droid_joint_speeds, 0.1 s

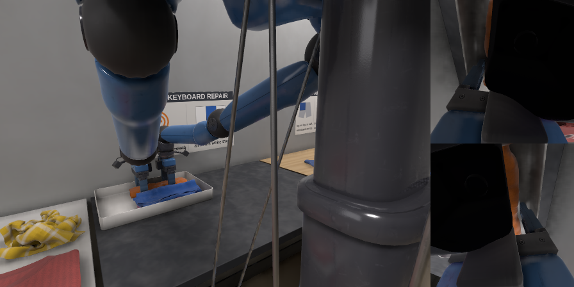R joints -18 56 29 0 -86 -71, 682 -17 21, -1 0 -100, 100 -2 -1, 74. L joints -11 49 44 0 -94 -80, 683 98 20, -1 0 -100, -100 1 1, 74. Torso joints 611. Base. Camera -242 291 388, 84 -51 -20, -52 -85 -4

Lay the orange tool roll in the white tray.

[-0.01, -0.21, 0.48, -0.03, -0.19, 0.01, 0.21, 0.00, -0.02, 0.10, 0.00, -0.08, 0.00, 0.21, 0.000, 0.000, 0.000, 0.00]
